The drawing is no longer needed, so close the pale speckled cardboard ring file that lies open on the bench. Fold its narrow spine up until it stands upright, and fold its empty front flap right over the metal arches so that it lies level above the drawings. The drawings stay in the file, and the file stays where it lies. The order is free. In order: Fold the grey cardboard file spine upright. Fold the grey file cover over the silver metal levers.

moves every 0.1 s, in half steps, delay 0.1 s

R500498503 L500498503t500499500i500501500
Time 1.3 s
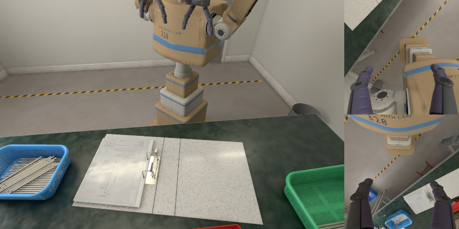C543 R477553471500600500577500436126t500426646i500574647e454510523 L527563460500600500423500564126t500575646i500426647e580504445

L502502496t500488500i500512500
L507510485i500512500e515506497
R501498504 L507510485t500489500i500511500e517504500
L504504495t500493500i500511500
Lt500494500i500511500
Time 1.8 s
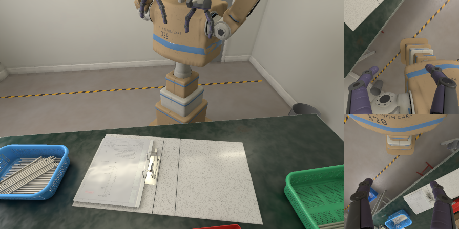C543 R478553471500600500577500436126t500426646i500574647e454510523 L529565457500600500423500564106t500561646i500439647e583505445

Lt500495500i500511500
Lt500494500i500511500
Lt500493500i500511500
L501496504t500492500i500511500
L500496507t500492500i500511500
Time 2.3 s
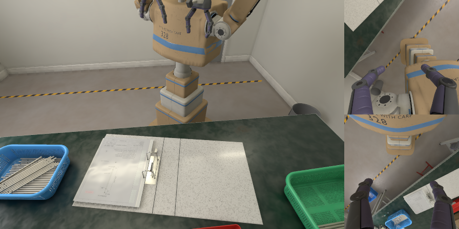C543 R477553471500600500577500436126t500426646i500574647e454510523 L528565457500600500423500564079t500551646i500456647e583505445

L500496507t500492500i500512500
Lt500492500i500511500
Lt500493500i500505500
Lt500489500i500504500
Lt500488500
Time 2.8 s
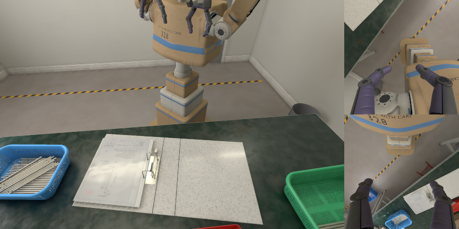C543 R477553471500600500577500436126t500426646i500574647e454510523 L529565458500600500423500564051t500537647i500470647e583505445

Lt500496499i500510498
Lt500499500i500501500
Lt500498500
L498498504
L495498504503500500500
L492500503505498504500
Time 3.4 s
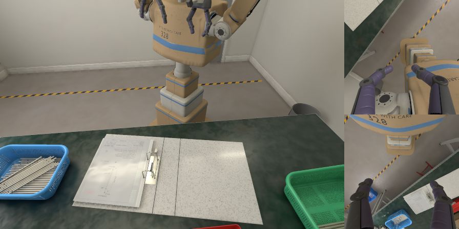C543 R477553471500600500577500436126t500426646i500574647e454510523 L528565458500600500423500564041t500530646i500472647e583505445

L488500501508496504500
L486500501511494504500
L481502501514494505500
L478502501515492507500e493524463
L474502499519490509500e492530459
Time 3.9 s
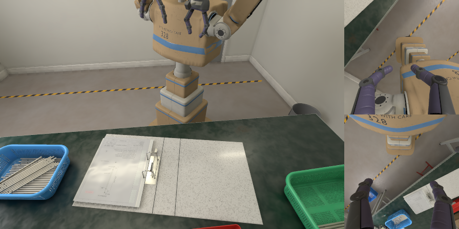C543 R477553471500600500577500436126t500426646i500574647e454510523 L525566457496600509421492561040t500529646i500472647e582508440

L470504497522488509500e495534456
L468504494524484509500e497538455
L467504492529482509500e497544452
L464506489530478510500e500550453
L463506483532474509500e503554453
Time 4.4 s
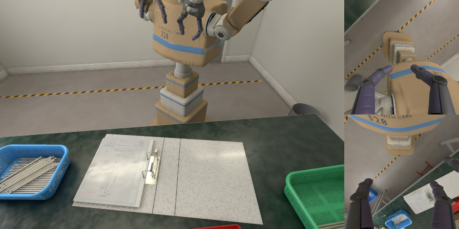C543 R477553471500600500577500436126t500426646i500574647e454510524 L516567456486594530415473546040t500529646i500472647e580517428

L462508476535470507500e505560456
L460512470538466507500e509566458
L461516461538462507500e514572462
L464520452541458505500e521576467
L469528441543452501500e525578474
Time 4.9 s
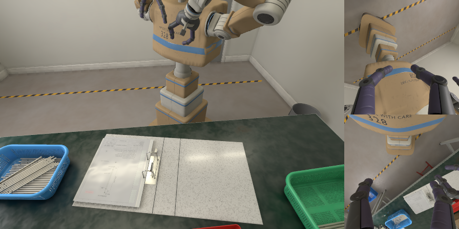C543 R477553471500600500577500436126t500426646i500574647e454510524 L505570448467579553410458507040t500529646i500472647e582534417

L473538430543448498500e529578481
L482548421544444495500e534578489
L492560412546440491500e542576496
L505572402543436488500e545570507
L523586393543430483500e551564519
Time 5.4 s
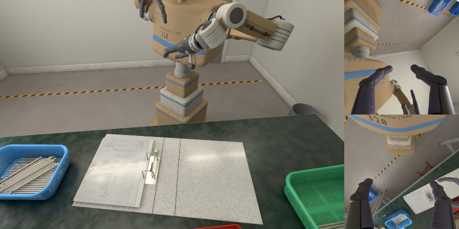C543 R477553471500600500577500436126t500426646i500574647e454510524 L498582427441555558420471447040t500529646i500472647e591555412

L541598390542428479500e552554524
L558608387538424477500e556544528
L568616380529422476500e548536532
L567612366512418476500e538526524
L553594349491414477500e524522519
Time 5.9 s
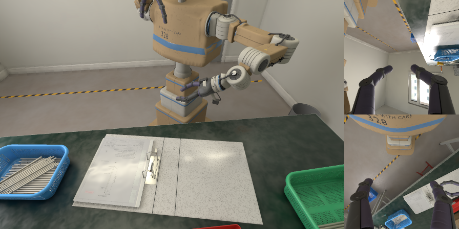C543 R478553471500600500577500436126t500426646i500574647e453510524 L510610395419552529473511404040t500529646i500472647e605569419

L529558347475418483500e506522505
L511520353466424491500e492522496
L505490362463428497500e485528493
L513470373464426505500e482534493
L530460389467424509500e485536496
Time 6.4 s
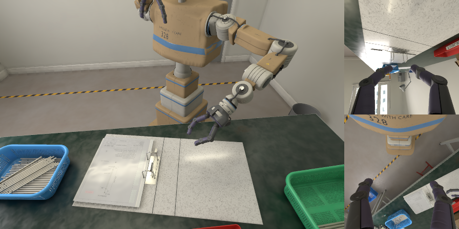C543 R477552471500600500577500436126t500426646i500574647e453510524 L519625352430559459546493411040t500529646i500472647e607575420

L549452402470420513500e482538496
L564446418475418516500e478544497
L574440438478418521500e473552497
L583434454482416523500e463562497
L580434473491424522500e450566497
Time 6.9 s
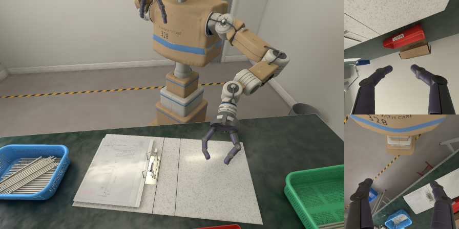C543 R477553471500600500577500436126t500426646i500574647e453510524 L536613324475537411594487468040t500529646i500472647e603585420

L569444489503440520500e440566497
L560462500514452519500e434562499
L556488511521462519500e433552500
L557512520529466523500e435546503
L557532527534470529500e440538502
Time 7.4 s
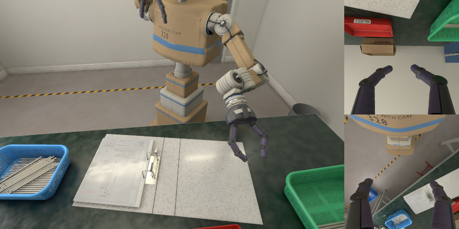C543 R477553471500600500577500436126t500426646i500574647e454510524 L559604321519546413597506524040t500529646i500472647e585605421

L557542530534468539500e444528502
L556540528529462553500
L555534527522452566500
L549526523513444575500
L546520518509434583500
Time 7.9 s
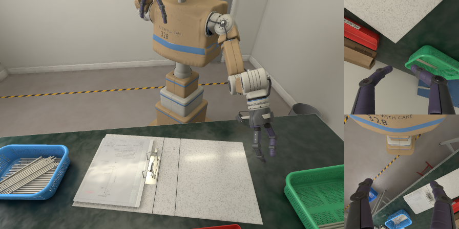C543 R477553471500600500577500436126t500426646i500574647e453510524 L574616328517574435575533557040t500529646i500472647e575610421

L540518513508428588500
L531518512510428587500
L524520512510430584500
L514522512514434579500
L502522513516440575500
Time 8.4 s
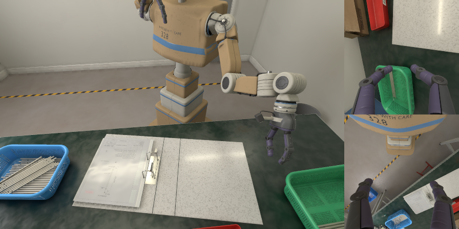C543 R477553471500600500577500436126t500426646i500574647e453510524 L584623332489583445486554583040t500529646i500472647e568607419

L494520512518448569500
L488522511520452565500e486490495
L484520512520458560500
L480518510518464554500
L479512508517472547500
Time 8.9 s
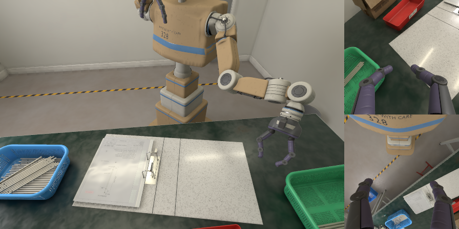C543 R477553471500600500577500436126t500426646i500574647e453510524 L582630334462576447425508565040t500529646i500472647e564604417

L479510508515476541500
L480508507515480534500
L483504507513484528500
L486502505509488523500
L491500504506492515500
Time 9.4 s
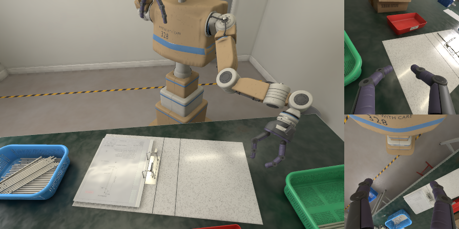C543 R477553471500600500577500436126t500426646i500574647e453510524 L576633336447566447417470546040t500529646i500472647e561602416

L494498505503496508500
hold
L500496503500500500500
hold
hold
hold
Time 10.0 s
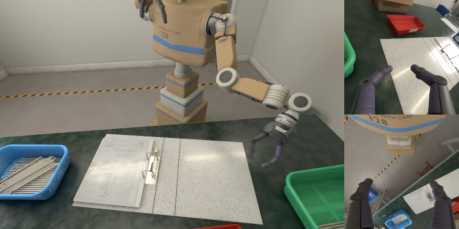C543 R477553471500600500577500436126t500426646i500574647e453510524 L574634336444564447418462542040t500529646i500472647e561602416

L500494503
hold
L500494503
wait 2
L502516503
L505538504
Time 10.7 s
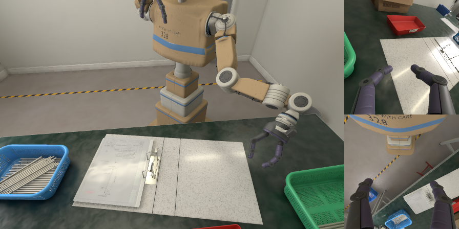C543 R477553471500600500577500436126t500426646i500574647e453510524 L575634336444564447417462542040t500529646i500472647e561602415

L502550503
L495554504
L494542505
L494526505
L495512504
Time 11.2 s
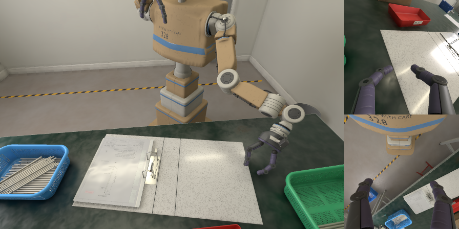C543 R477553471500600500577500436126t500426646i500574647e453510524 L574647336444564447418462542040t500529646i500472647e562604417

hold
hold
hold
L494508502
L491518502
L493518500
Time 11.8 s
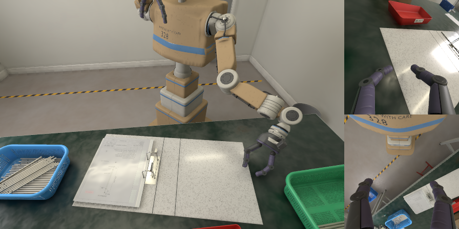C543 R477553471500600500577500436126t500426646i500574647e453510524 L573651336444564447418462542040t500529646i500472647e562605417

L495514504
L498506504500500500500
hold
Li500499500
hold
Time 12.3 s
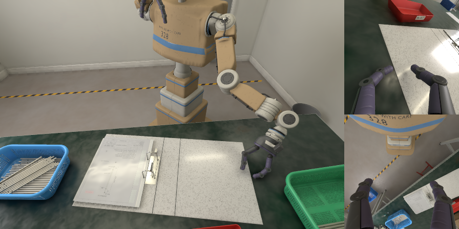C543 R477553471500600500577500436126t500426646i500574647e453510524 L573653335444564447417462542039t500529646i500473646e562605417

hold
L498492504
L496486505i500498501
L494488505
L491494504
L491496504i500501500
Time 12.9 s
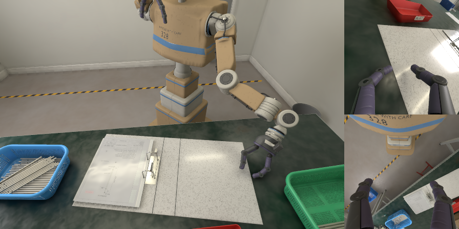C543 R477553471500600500577500436126t500426646i500574647e453510524 L572652336444564447418462542041t500529646i500471647e561605418

L491496504i500501500
L491496504
L491496504
L491496504
L490496503i500503499
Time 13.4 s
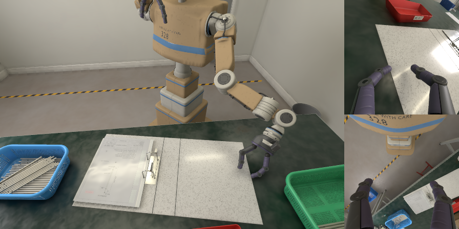C543 R478553471500600500577500436126t500426646i500574647e453510524 L570652336444564447417462541043t500529646i500469647e559606418

L491494502i500505499
L492492503i500506499
L492486503i500507499
L491482504i500508499
L491476504i500509498
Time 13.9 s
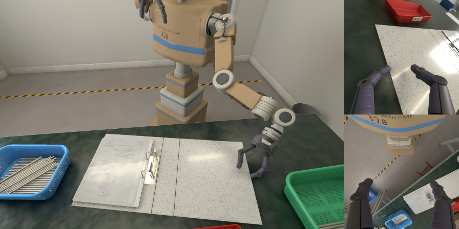C543 R477553471500600500577500436126t500426646i500574647e453510524 L569651336444564447417462541045t500529646i500468647e558606418

L491470504i500510498
L491464504i500510498
L489460506i500510498
L488452504
L485446503i500509498
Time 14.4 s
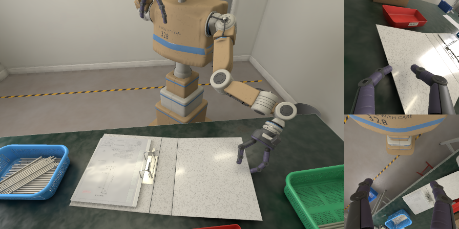C543 R477553471500600500577500436126t500426646i500574647e453510524 L567642336444564447417462541041t500529646i500472646e555605418

L481440504
L476434505
L472430506i500506499
L470432507
L479456505i500505500
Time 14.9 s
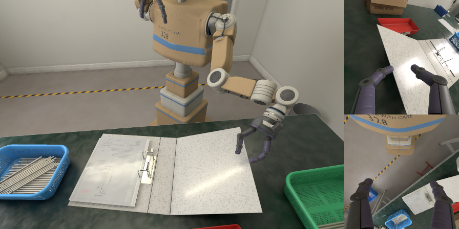C543 R477553471500600500577500436126t500426646i500574647e453510524 L561624337444564447417462541038t500529646i500474646e551603418

Li500504500
Li500504500
hold
L497496502i500503500
L491486504
L484476505i500502500
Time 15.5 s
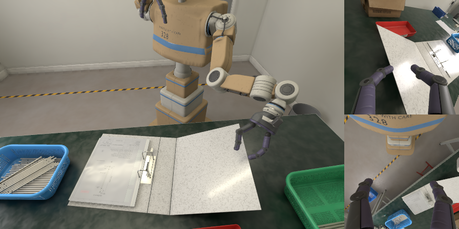C543 R477553471500600500577500436126t500426646i500574647e453510524 L560622337444564447417462542039t500529646i500474647e551603417

L476464505i500502499
L469454505
L460446507
L453438507
L443434507
